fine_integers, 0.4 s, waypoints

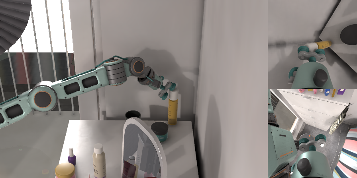R 377 -78 239, 9 56 -82, 99 -17 -1, 40. L 462 929 152, 36 62 -69, -35 -60 -72, 40. Camera 1395 -118 1091, -61 57 -55, 69 73 -1
37671,-7804,23936,-20490,-17197,-6272,4000,46169,92942,15169,-22737,6101,-2608,4000

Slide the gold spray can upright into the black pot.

37614,-7729,23881,-20486,-17199,-6279,4000,46179,92925,14895,-22728,6114,-2628,4000
